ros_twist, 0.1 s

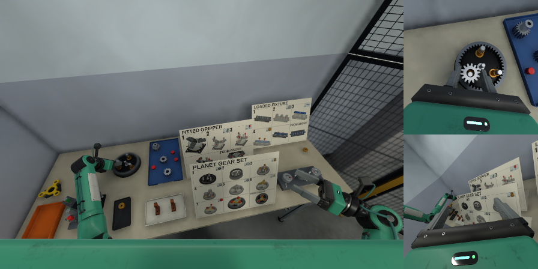R 364 -341 330, 61 79 -10, 69 -58 -43, 110. L 593 509 68, 56 -11 -82, -21 -98 -1, 46. Base. Camera 132 0 833, 67 0 -75, 0 -100 0

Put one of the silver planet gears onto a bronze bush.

right_twist: {linear: {x: 0.000, y: 0.000, z: 0.000}, angular: {x: 0.00, y: 0.00, z: 0.00}}
right_gripper: {position: 0.110}
left_twist: {linear: {x: -0.009, y: -0.002, z: -0.006}, angular: {x: 0.00, y: 0.00, z: 0.00}}
left_gripper: {position: 0.036}
cmd_vel: {linear: {x: 0.000, y: 0.000}, angular: {z: 0.00}}
